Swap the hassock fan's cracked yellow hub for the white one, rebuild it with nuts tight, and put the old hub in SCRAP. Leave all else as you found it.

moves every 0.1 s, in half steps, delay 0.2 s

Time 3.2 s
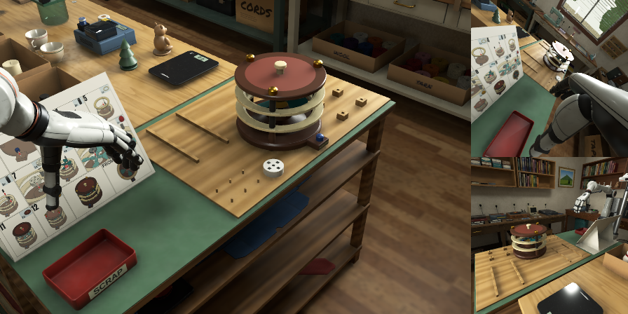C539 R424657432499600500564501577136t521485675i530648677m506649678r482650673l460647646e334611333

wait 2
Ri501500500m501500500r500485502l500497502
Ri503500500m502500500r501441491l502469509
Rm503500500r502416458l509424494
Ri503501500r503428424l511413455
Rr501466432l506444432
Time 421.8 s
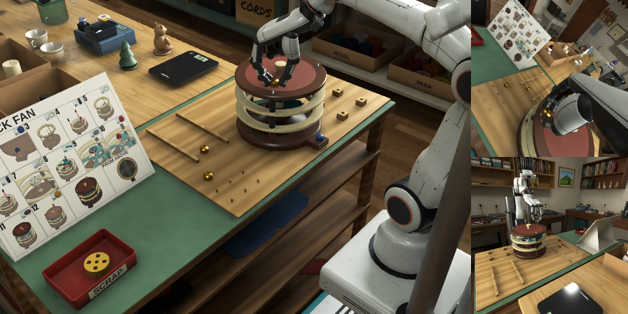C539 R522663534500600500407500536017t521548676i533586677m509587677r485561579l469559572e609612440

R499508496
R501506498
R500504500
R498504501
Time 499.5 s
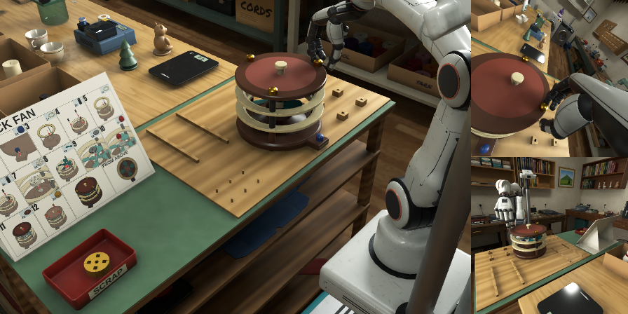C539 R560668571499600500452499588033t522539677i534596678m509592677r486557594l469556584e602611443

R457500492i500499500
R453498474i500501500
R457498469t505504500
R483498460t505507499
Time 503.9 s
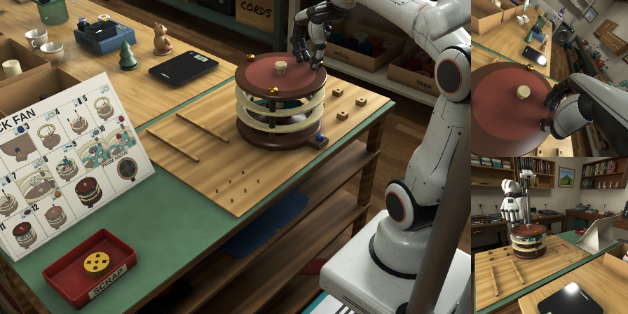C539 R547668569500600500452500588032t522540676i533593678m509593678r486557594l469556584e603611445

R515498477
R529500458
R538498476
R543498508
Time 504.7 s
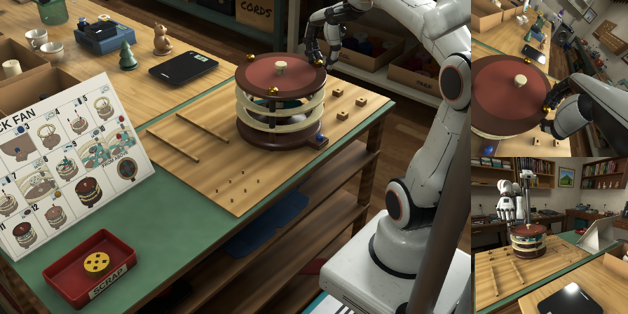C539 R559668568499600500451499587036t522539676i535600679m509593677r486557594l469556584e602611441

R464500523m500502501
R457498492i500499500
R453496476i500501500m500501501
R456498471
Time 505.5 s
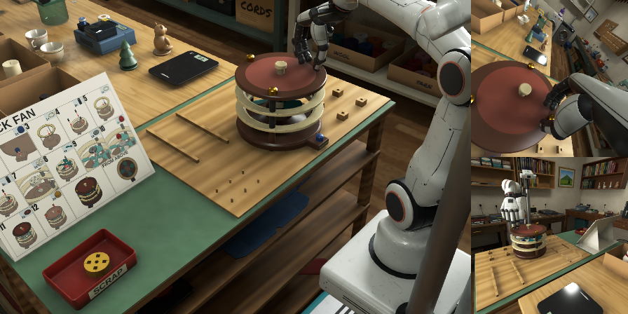C539 R550668565500600500452500588033t522540677i534594678m509594678r486557594l469556584e604611440

R551502525t499499500m499493498
R546502528m499491497
R520500539i499495499m499494498
R489500547i499492499m500499500
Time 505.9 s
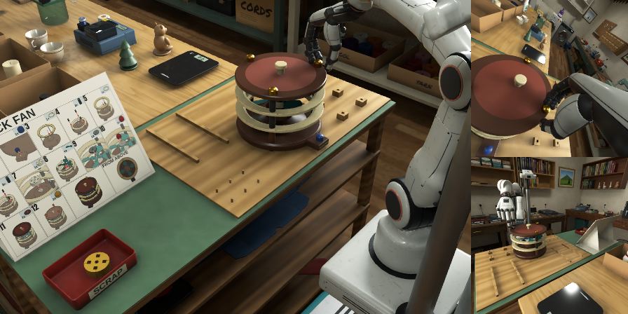C539 R559668568499600500452499587036t521539677i535600679m509593678r486557594l469556584e602611441

R464500523m500501501
R455500491i500499500
R453496474i500501500
R456498471t505504500m500501500
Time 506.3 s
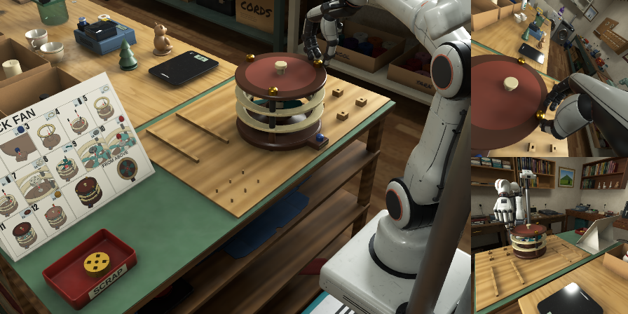C539 R554668573500600499452501588036t517536677i534592678m509593678r486557594l469556584e601610447

R484498460t506507499
R518500453t502504499
R538498478t500501500
R543500508t499499500
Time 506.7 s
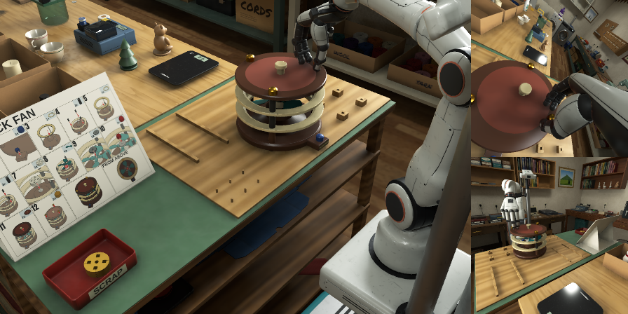C539 R551668565500600500452500588033t522540677i534594678m509595678r486557594l469556584e604611440

R549502525m499493498
R546500528m499490497
R520500539
R489500547i498492498m500499499
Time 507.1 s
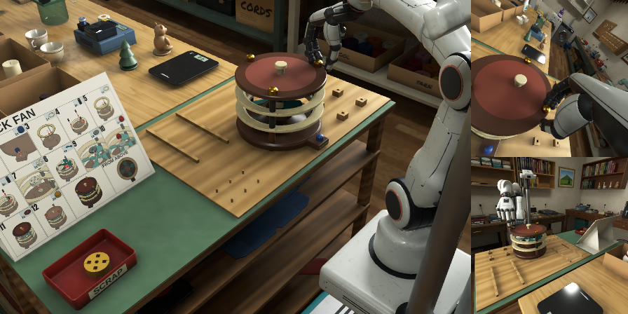C539 R559668568499600500452499587036t522539677i535600679m509594678r486557594l469556584e602611441

R464500523i499497499m500502500
R457500492i500499500m500502501
R455498475i500501501
R457500469
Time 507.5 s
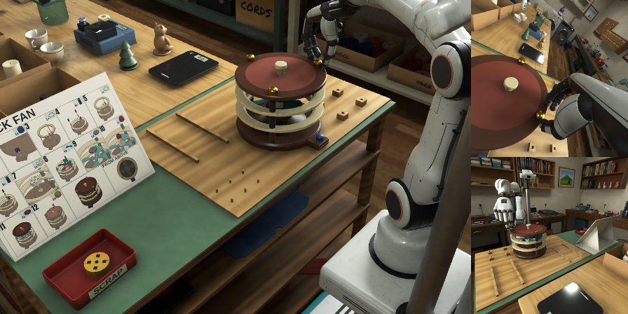C539 R554668573500600499452500588036t516536677i533593678m509593677r486557594l469556584e601610447

R483500460t506507499
R517500455t502504500
R538498478t500501500
R545498509
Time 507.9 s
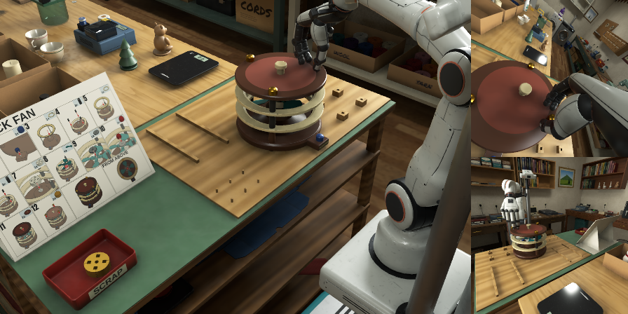C539 R550668565500600500452500588033t522540676i533594678m509594678r486557594l469556584e604611440

R552502523t499499500m500493498
R546500528m500491497
R520500539m500494498
R487500546i499492498m500499500
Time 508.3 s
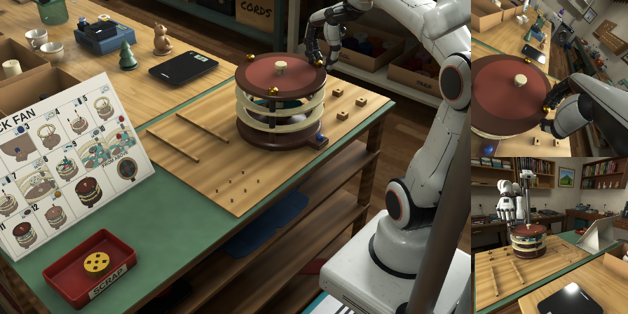C539 R559668568499600500452499587036t522540677i535600680m509593678r486557594l469556584e602611441

R464500523m500501501
R457500492i500499500m500502501
R455496475i500501500
R455498468t506503500
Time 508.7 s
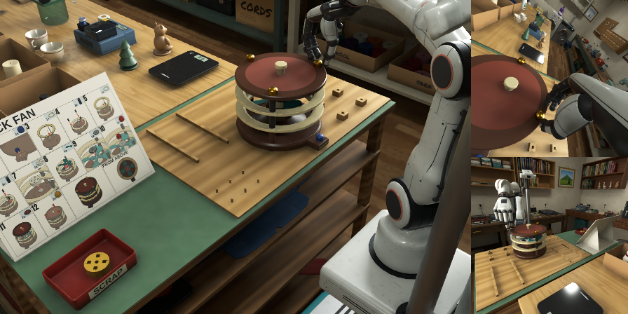C539 R554668573500600500452500588035t516537677i534593678m509593678r486557594l469556584e601610447

R481500459t508507500
R517500455t503504499
R540498478t500501500
R545498509
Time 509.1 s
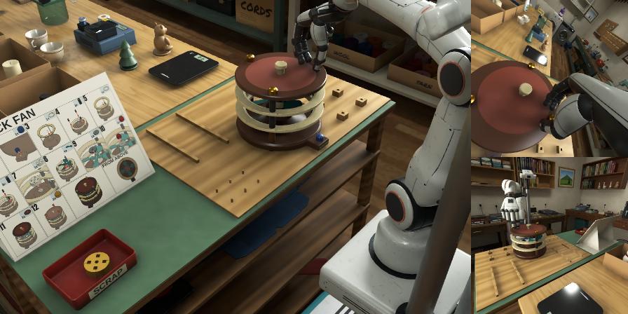C539 R550668565500600500452500588033t523540677i534594678m509594678r486557594l469556584e604611440

R551502525t499499500
R545502524t499499500m499491497
R508500515m499494497
R471500506i498491498m500499499
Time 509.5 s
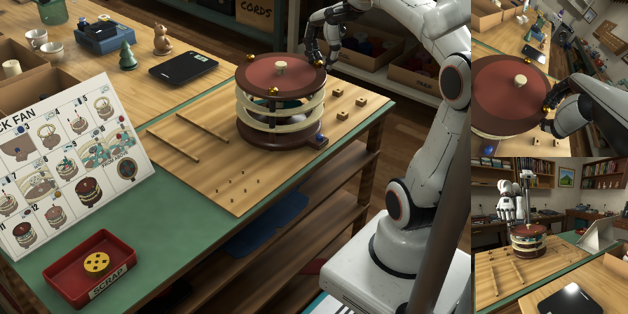C539 R559668568499600500451499587037t522540677i535601679m509594678r486557594l469556584e602611440

R468498501i499492499m500501501
R485500500i499497500
Ri500500501
Ri500502500
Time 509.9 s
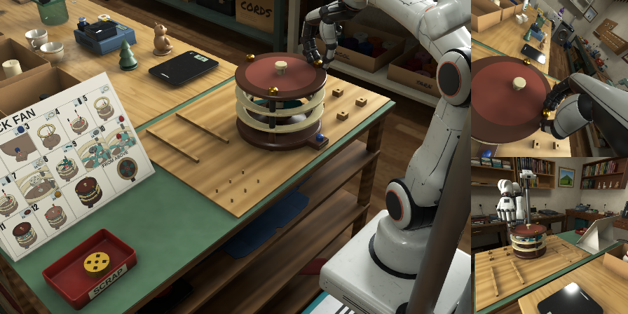C539 R554668569500600500452500588032t521539677i533591678m509593678r486557594l469556584e603611443

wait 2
R502500499
R503502497t500503500i500498500m500496500
Rt500509500i500492500m500491500
Rt500508500m500497500
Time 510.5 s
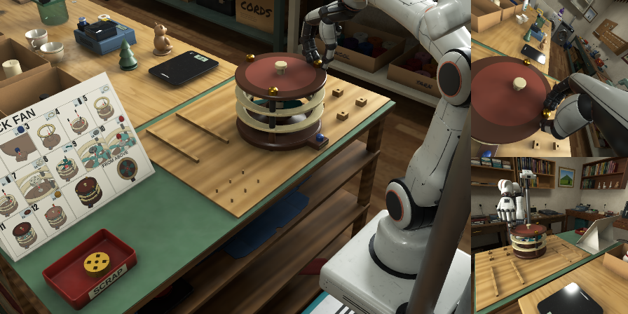C539 R555668569500600500452500588033t521539677i533593678m509593678r486557594l469556584e603611442

R500500500t500507498i500498499m500497498r500500499l501500499
Rt501512496i499497498m500494496r500500496l501501496
Rt502519493i499493497m499490495
Rt501514495i499494498m500492497r500500496l501501496
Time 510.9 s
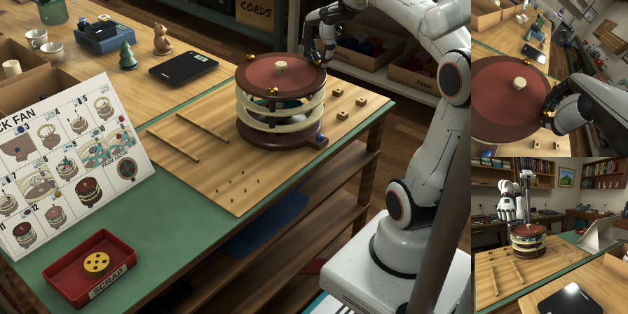C539 R555668568500600500452500588020t522547676i533588677m509589678r486557593l470556584e603611442

Rt501513496i499494498m500492497r500500496l501501497
Rt501513496i499494498m500491497r500500496l501501497
Rt501514496i499493498r500501496l500501497
Rt501515495r500501496l500501497
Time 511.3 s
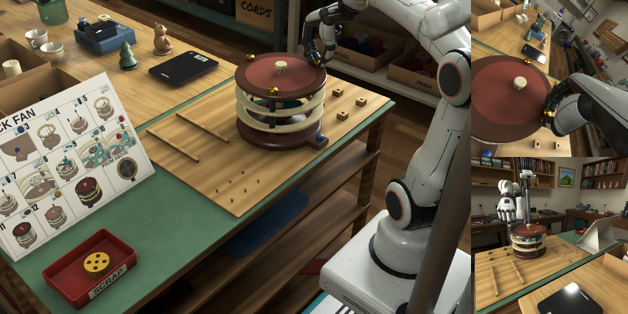C539 R555669568500600500452500588017t522549675i533587677m509588677r486557588l470557579e603611442

Rt501516495m499491497r500501496l500501497
Ri499493498m499490497r500501496l500501497
Rt501517494i499492498l500501497
Rt501518494m500490496r499502498
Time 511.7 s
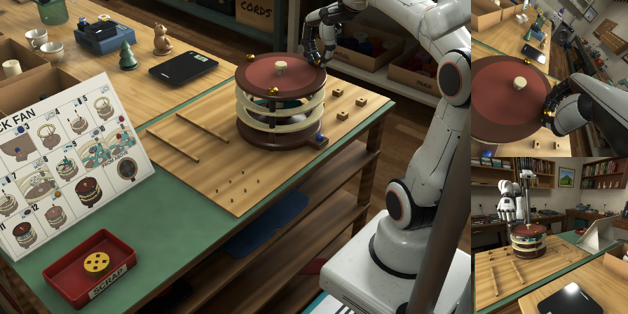C539 R555669568500600500452500588016t522549675i533586677m509587677r486558583l470558575e603611442

R500498500500504500500t501519494i499491498m500489496r499502498
R500498500500518500500t501520494
R501498498500534500500m500488495r500502499
R501498498500542500500t502522493i498490497m500487495
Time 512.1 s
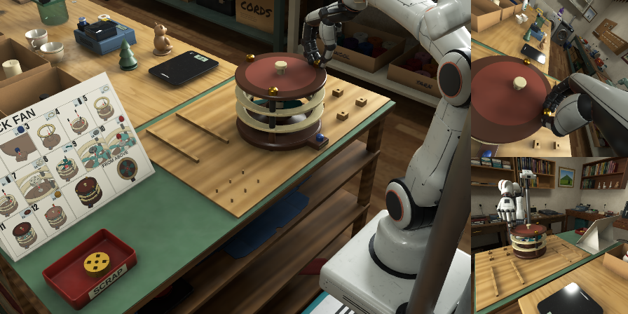C539 R555668569500600500455500589016t522549675i534585677m509587678r486560580l469559572e603611442

R500498500500542500500t503523492m499486494
R500498500500542500500t505522492m499486494
R500498500501540498500
R500498500501524498500
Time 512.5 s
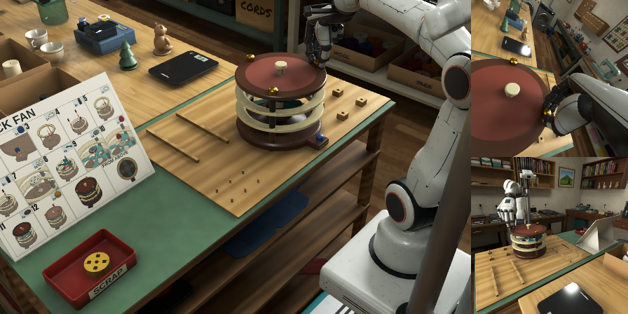C539 R554669568499600500484500599014t519551675i534585677m509586678r486561580l469559572e605611441

hold
hold
R500498500500530500500
R500498500500560500500t507522492i497490496
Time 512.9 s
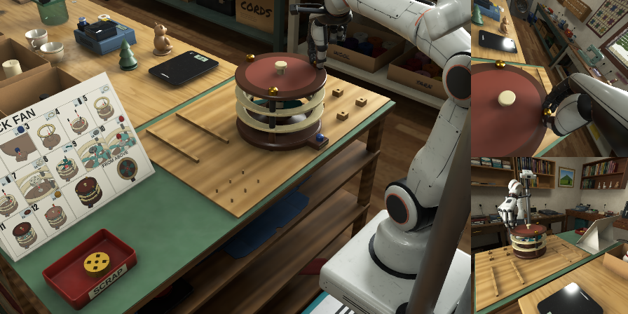C539 R554669568500600500499500600014t519551675i534585677m508586678r486561580l469559572e605611442

R500498500500570500500
R499498502498570499500
R499498502498570499500
R499498502498570499500t509522492i498489496
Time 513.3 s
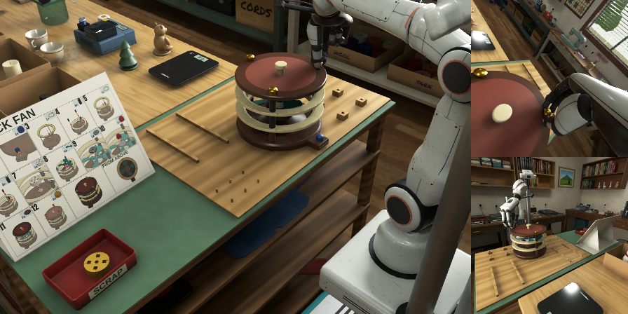C539 R554669568499600501540500592014t518551675i534585677m508586678r486561580l469559572e602610451

R502498501498570499500
R502498501496572499500
R502498501496572499500t511522492
R502500501496566499500
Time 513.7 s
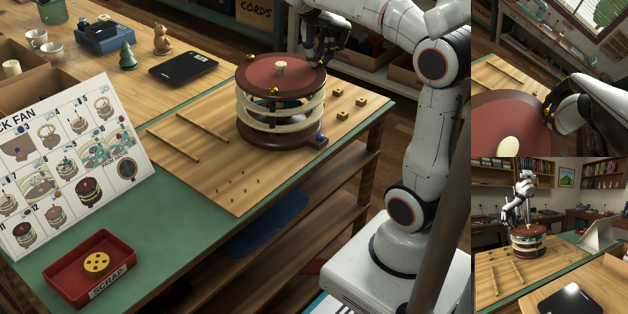C539 R554668569499600502581500559013t517551675i534585677m509586678r486561580l469559572e592611464

R502500499496540499500t512522493
R501502498496514499500
R502498499500500500500t515522493
hold
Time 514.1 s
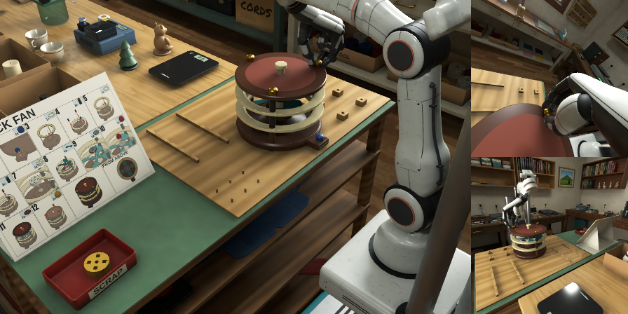C539 R554668569499600501597500525014t516551675i534584677m509587678r486561580l469559572e586613473

Rt516523492
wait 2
Rt515522492
R500498500t507511497i498495498m500494497
Rt499500500i501500500m500501500
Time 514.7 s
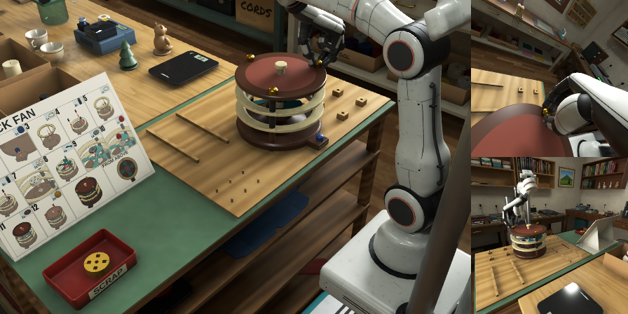C539 R554668569499600501596500526014t517550675i534585677m509586678r486561580l469559572e586613472

Rt500499500i500501500
R502500501498496499500t500498500i500501500m500502500
R502502499496464499500t501498500i499502500m500502500
R502500499498432499500t501497500i500503500m500504500
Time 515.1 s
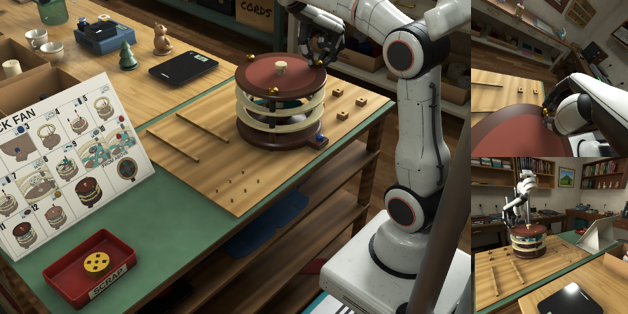C539 R554668569500600501596500527018t516548675i534587677m509588678r486561580l469559572e586613473

R503496497502414501500t502492500i500507500m500506500r500500504l500499502
R503496497502406501500t504492501i500506501m500504500r500497508l501497507
R501498498504406501500t503494501i499503501r500498505l500498505
R501498498503412503500t502498501r500497508l501498508
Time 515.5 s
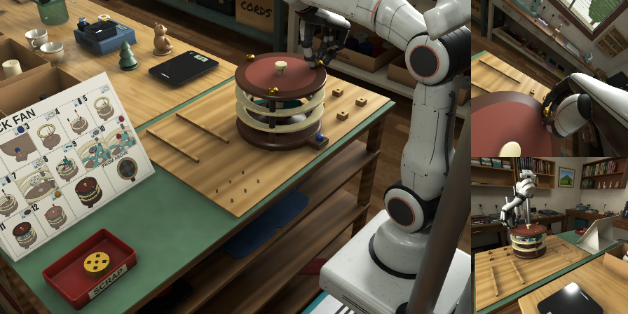C539 R554668569501600498564501577031t519541676i534593677m509593678r486560583l469558575e597610458

R501496496503420503500t501500500r500498506l501499506
R502496499503442503500r500498506
R502496499503474503500r500500503
Rr500500502l500500501
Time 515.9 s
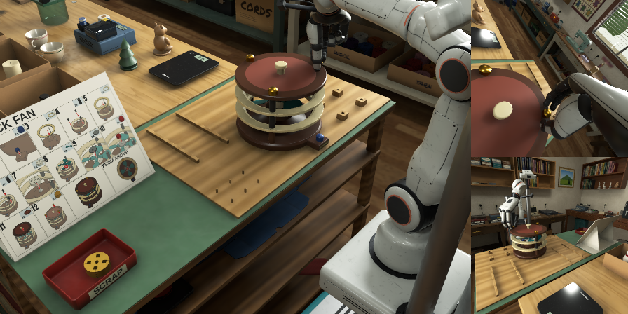C539 R554668569501600499511501599033t521539676i533593678m509593678r486557592l470556583e604611446

hold
hold
R500500500502500501500
R501500498
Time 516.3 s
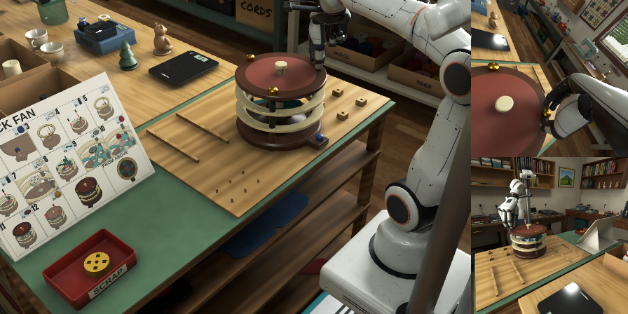C539 R554668569500600499509501600033t521539676i533593678m509593678r486557594l470556584e605611444

R501500496
hold
hold
Rt500502500i500497500m500497500
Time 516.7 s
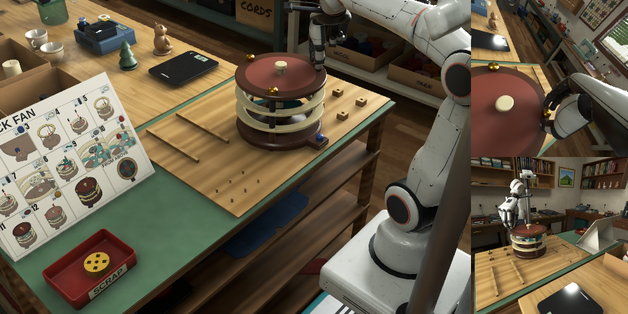C539 R554668568500600500509500600033t521539676i533593678m509593678r486557594l470556584e605611444

Rt500508500i500491500m500491500
Rt500511500i500489500m500489500
Rt501504499i500498499m500498499
Rt501509497i499497498m500496497r500501497l501500497
Rt502517493i498493496m500493495r500500496
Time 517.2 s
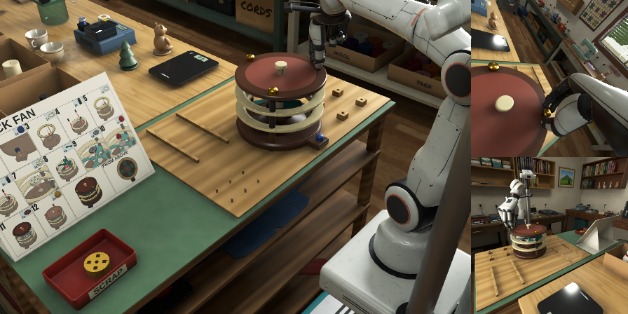C539 R554668569500600500509500600018t521547676i534586679m509587679r486557594l470556584e605611444

Rt502522492i498489496m500489495r500500496l501501496
Rt502520493r500500496l501501496
Ri498488497m499489496r500500496
Rr499500496l501501497
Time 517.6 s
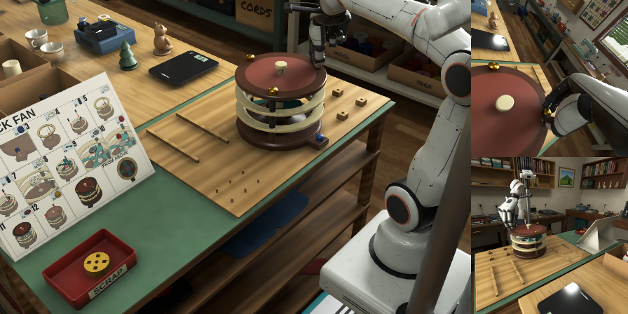C539 R554669568500600500509500600015t522550675i533586677m509587677r486557589l470556580e605611444

Rr499501496l500501497
Rt501516495i499491497m500491496r500501496l500501497
Rt501512496i499493497m500493497r500501496l500501497
Rr500501496l500501497
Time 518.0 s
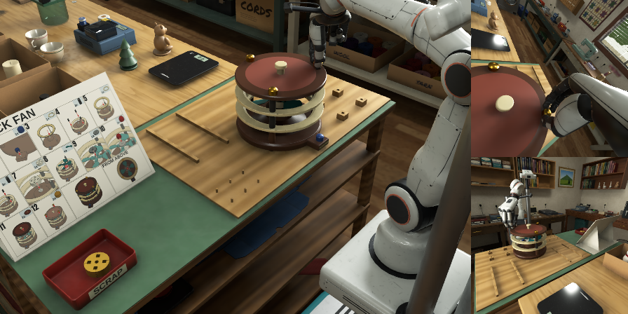C539 R554669569500600500509500600015t521550675i533585678m508586677r486558584l470558576e605611444

hold
R502498499500504500500i499493498r499502498l500501498
R501498498500520500500
R500498500500536500500
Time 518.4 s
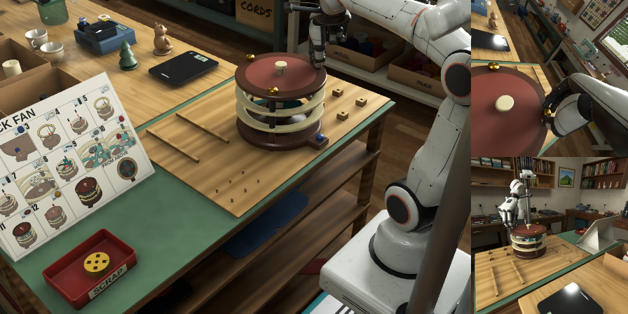C539 R554669569500600500510500599015t521549675i533585677m508586677r486559580l469559573e605611444

R500498500500542500500t501515496i498492498m500492497r500502499
R500498500500542500500t503517495i498491497m500490496
R500498500500542500500t504512497i498494498m500492497
R502500501498538499500t506515496i498492498m500489496
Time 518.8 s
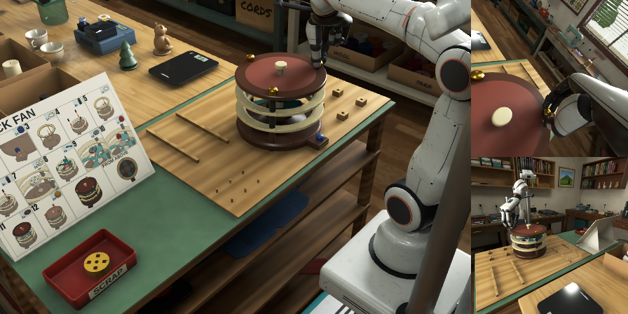C539 R554668569499600501538500592015t518550675i534584677m508587678r486561579l469559572e603610449

R502500499499522498500t508518495i498491497m500488495
R502500499499508498500t510521494i498490497m499486495
Rt510522493i498489496m499486494
R502498499500498500500
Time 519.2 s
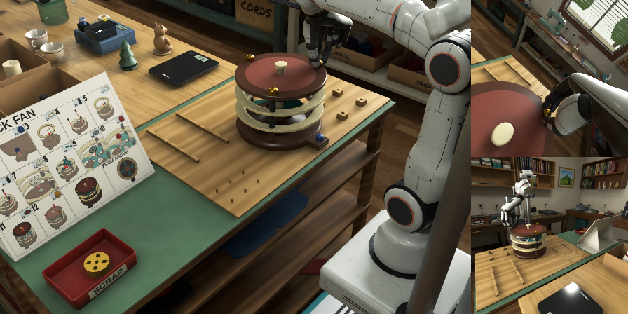C539 R554668569500600501554499584015t516550675i534584678m509587678r486561579l469559572e600610454

Rt511522492i497489496
hold
R501500498500502500500
Rt512522493
